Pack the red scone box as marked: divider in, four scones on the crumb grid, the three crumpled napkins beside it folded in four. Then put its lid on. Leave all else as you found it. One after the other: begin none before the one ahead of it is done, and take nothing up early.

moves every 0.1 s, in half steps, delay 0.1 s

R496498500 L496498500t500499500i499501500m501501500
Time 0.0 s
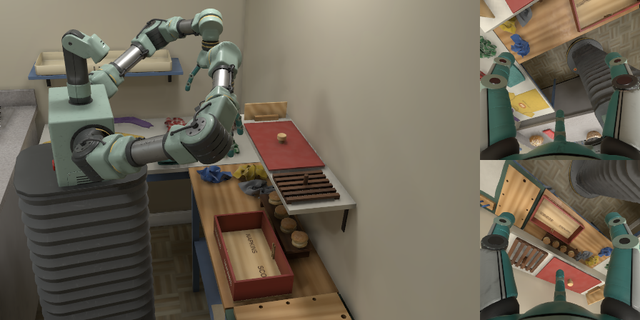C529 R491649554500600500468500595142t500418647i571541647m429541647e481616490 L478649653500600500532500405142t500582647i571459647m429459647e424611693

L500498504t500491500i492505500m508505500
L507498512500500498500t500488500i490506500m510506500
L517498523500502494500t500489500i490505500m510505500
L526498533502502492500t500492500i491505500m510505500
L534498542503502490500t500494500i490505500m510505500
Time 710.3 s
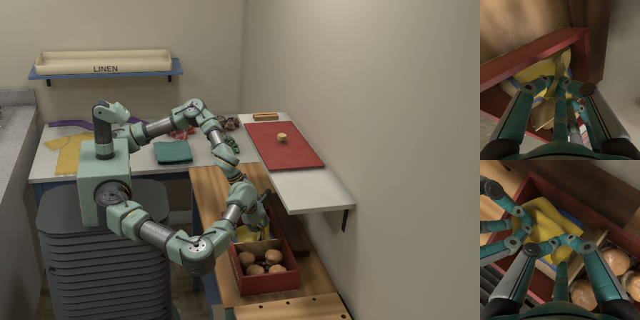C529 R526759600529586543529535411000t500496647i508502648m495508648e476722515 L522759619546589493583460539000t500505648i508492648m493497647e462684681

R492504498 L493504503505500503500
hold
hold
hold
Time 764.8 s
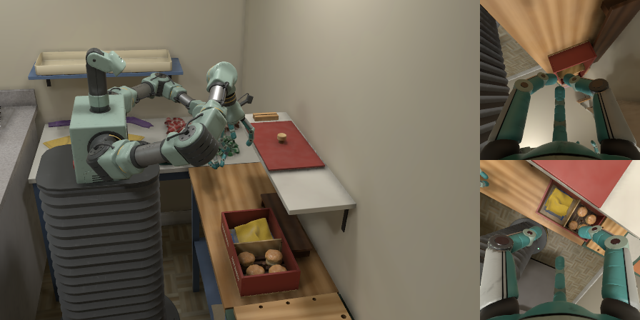C529 R504671600522597511522506403065t500460647i535521647m465520647e475638531 L486740677530569435589503545014t500515647i513493647m487492646e415684759

R549486556
R549488554498500500500
R549490554498500500500
R551492555498500500500
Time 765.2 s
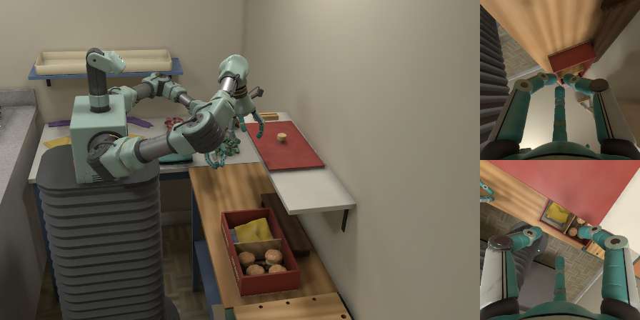C529 R513669610521597509522504402065t500460647i535521647m465520647e479635543 L486740677530569435589503545014t500515647i513493647m487492646e415684759

R551494555498500500500
R551496555498500500500 L498496498
R551498555498500500500
R551500555496500499500
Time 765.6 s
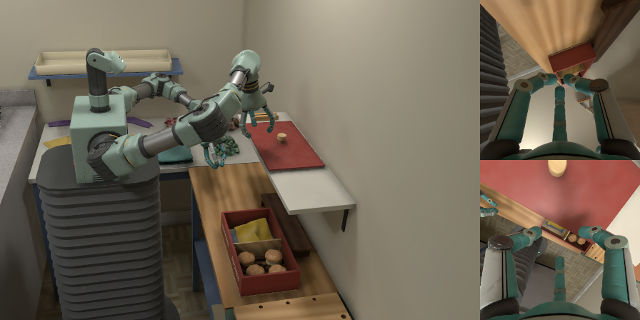C529 R521669618521597508522503402065t500460647i535521647m465520647e481633553 L486740677530569435589503545014t500515647i513493647m487492646e415684759

R552500553
R550502552
R550504552498500500500
R552506551
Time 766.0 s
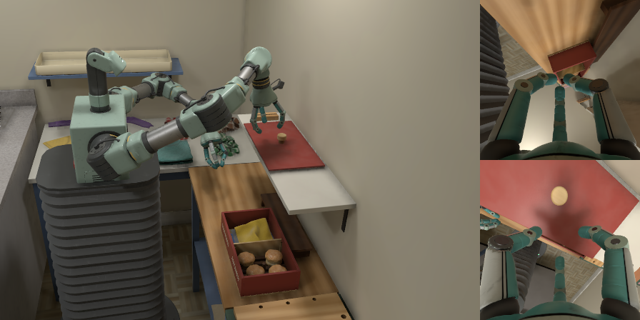C529 R531669628521598506522501402065t500460647i535521647m465520647e482633567 L486739677530569435589503545014t500515647i513493647m487492646e415684759

R551510547496500499500
R543522536
R531534526
R518536512
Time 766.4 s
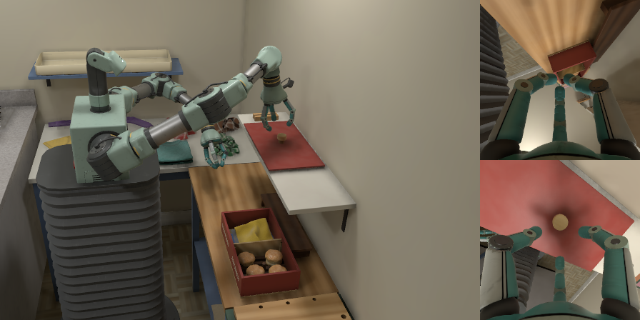C529 R540671637520598504522500402065t500460647i535521647m465520647e482635585 L486739677530569435589503545014t500515647i513493647m487492646e415684759

R510530502
R503516497
hold
hold
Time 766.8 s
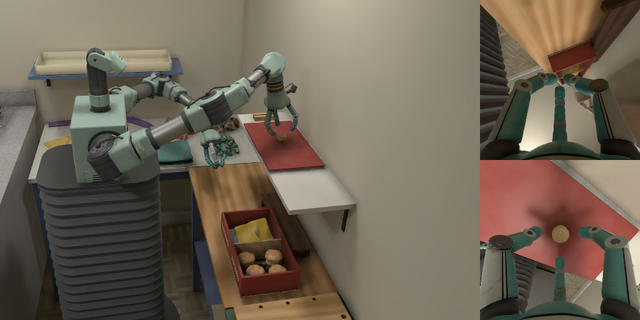C529 R543677639520598504522499402065t500460647i535521647m465520647e483639587 L486739677530569435590503544014t500515647i513493647m487492646e415684759

hold
hold
hold
R495500495
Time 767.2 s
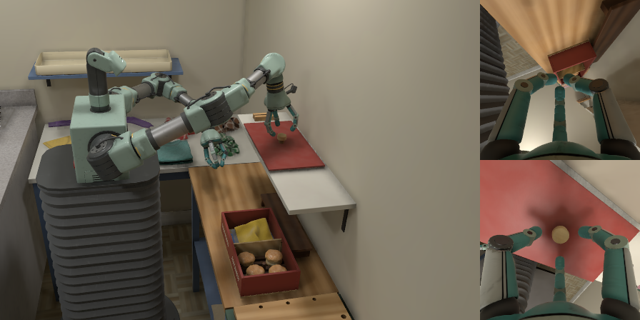C529 R543677639521598504522499402065t500460647i535521647m465520647e483639587 L486739677530569435589503545014t500515647i513493647m487492646e415684759

hold
hold
R495498495
hold
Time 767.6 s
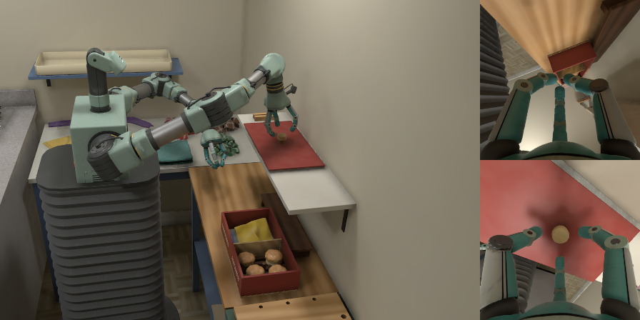C529 R543677639521598504522499402065t500460647i535521647m465520647e483639587 L486739677530569435589503545014t500515647i513493647m487492646e415684759

hold
R497502495t500504500i496497500m504498500
R499508496t500505500i495497500m505497500
R501516496t500505500m505497500
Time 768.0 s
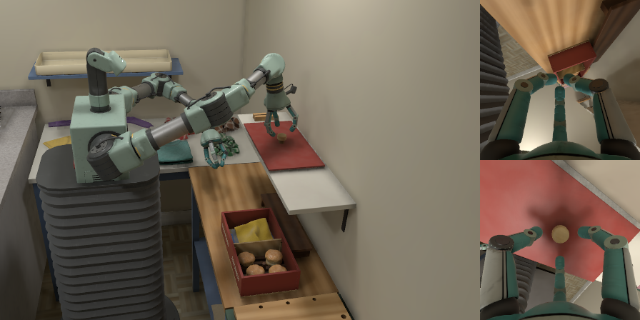C529 R543678638521598504522499402059t500463647i533519647m467519647e483639586 L486739677530569435589503545014t500515647i513493647m487492646e415684759

R500522498t500501499i498499499m502499499
R500526498t500507498i491495497m509495497
R500526498t500502500i498499500m502499500
R501522496t500506499i492496498m508496498
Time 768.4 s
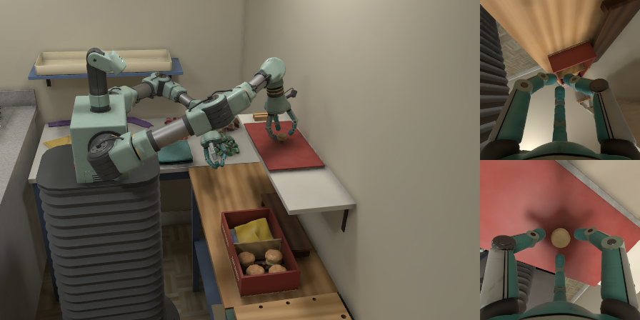C529 R543682639521598504522499402048t500467645i527516645m473516645e484641585 L486739677530569435589503545014t500515647i513493647m487492646e415684759

R501516496t500499501i502501501m498501501
R498508498
hold
hold
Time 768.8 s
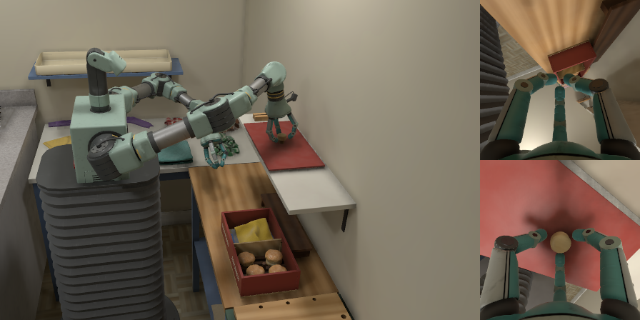C529 R544685639521598504522499402047t500468646i527516646m473516646e485643585 L486739677530569435589503545014t500515647i513493647m487492646e415684759

hold
R497498495
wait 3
R497498495
hold
hold
Rt500504500i496498500m504498500
hold
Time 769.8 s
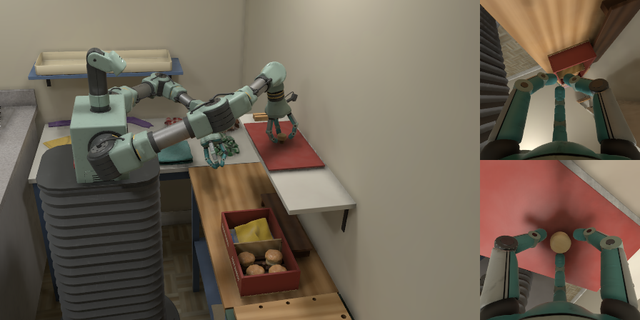C529 R544685639521598504522499402049t500467646i528516646m472516646e485643585 L486739677530569435589503545014t500515647i513493647m487492646e415684759

Rt500505500i496498500
Rt500504500i496498500m504498500
Rt500504500i496498500
Rt500504500i496498500m504498500
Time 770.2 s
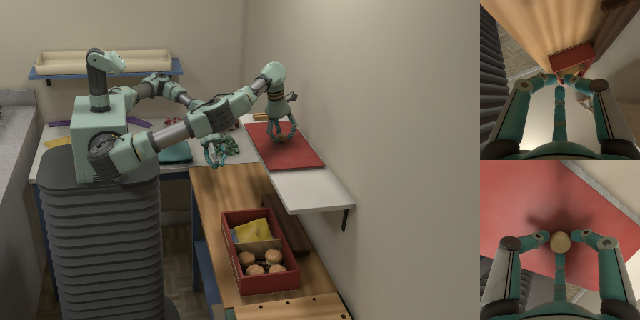C529 R544685639521598504522499402038t500473646i523514646m477514646e485643585 L486739677530569435589503545014t500515647i513493647m487492646e415684759

Rt500504500i496498500m504498500
Rt500504500i497498500m504498500
Rt500504500i499499500m504498500
Rt500504499i494496498m505497498
Rt500515493i480488489m519489489
Rt500525486i469481478m530482478
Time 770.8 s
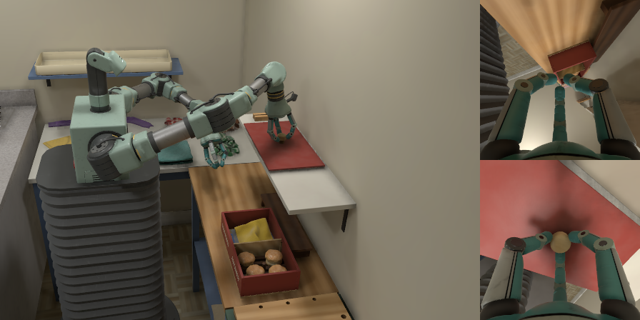C529 R544685639521598504522499402028t500478646i519511646m482511646e485643585 L486739677530569435589503545014t500515647i513493647m487492646e415684759

Rt500528483i466480474m533481475
Rt500527484
hold
Rt500526485m531481477
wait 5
R497494497
hold
hold
hold
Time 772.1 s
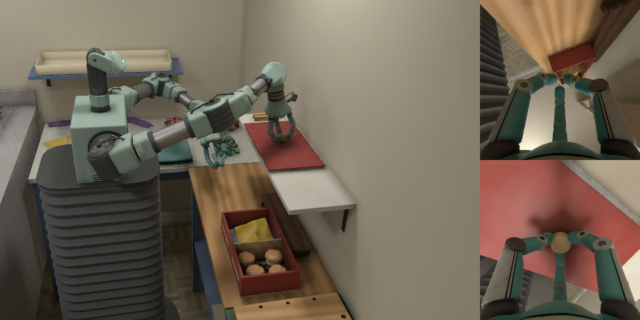C529 R544685639520598504522499402025t500480645i519511646m482510645e485643585 L486739677530569435589503545014t500515647i513493647m487492646e415684759

R495490497
R495486497
R495478495
R493474494
R491470494m532483477
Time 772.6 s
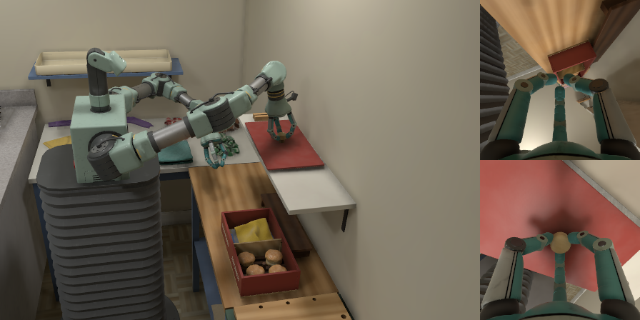C529 R544683639521598504522499402025t500480645i518511646m482510645e485642585 L486739677530569435589503545014t500515647i513493647m487492646e415684759

R488466491
R485468486
R479470483
R476478480
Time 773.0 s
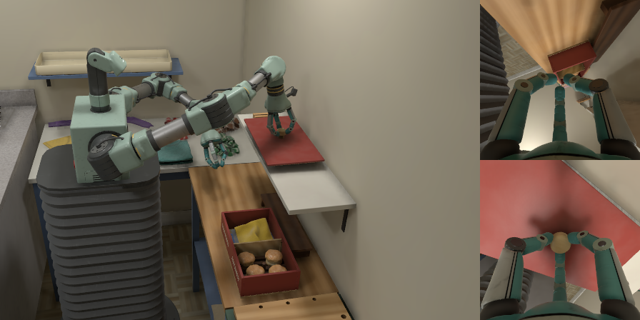C529 R543679638521598504522499402025t500480645i518511646m482510645e484639585 L486739677530569435589503545014t500515647i513493647m487492646e415684759

R472484477
R473488475e507502469
R473490475e507504469
R474492478e506504473
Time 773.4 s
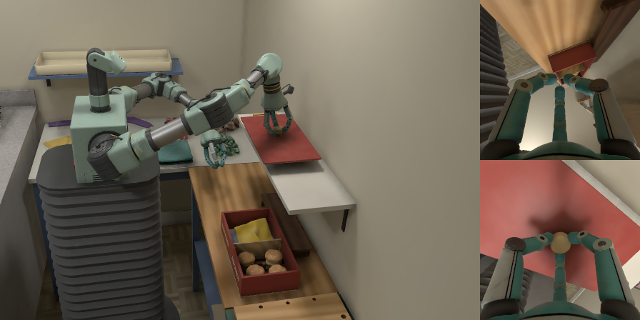C529 R539676635521598504522499402025t500480645i518511646m482510645e484637579 L486739677530569435589503545014t500515647i513493647m487492646e415684759

R476492480e501500478
R479494483e501500486
R484494488e500500492
hold
